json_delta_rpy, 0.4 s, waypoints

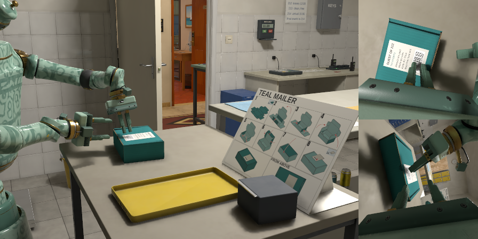R 526 -50 123, 76 63 -17, 17 5 98, 49. L 585 34 96, 24 -27 -93, -92 -37 -13, 12. Base. Camera 790 -1321 478, 0 97 -25, 100 0 0

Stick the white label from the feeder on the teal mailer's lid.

{"right": {"position": {"x": 26.9, "y": -45.6, "z": 33.4}, "rotation": {"roll": 0.0, "pitch": 0.0, "yaw": 0.1}, "grip": 0.54}, "left": {"position": {"x": -28.0, "y": 68.0, "z": 44.4}, "grip": 0.55}, "base": {"forward": -0.1, "left": 0.2, "turn_left": 0.0}}
